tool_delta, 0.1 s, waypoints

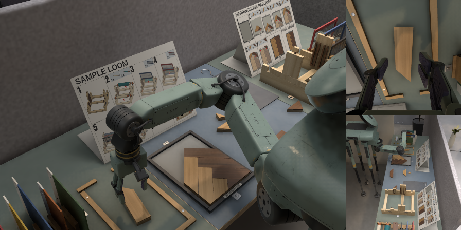R -114 782 657, 0 100 0, -86 0 -51, 63. Base. Camera 1677, 0 62 79, 100 0 0

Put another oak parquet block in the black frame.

R499500523499500501500 B500500500
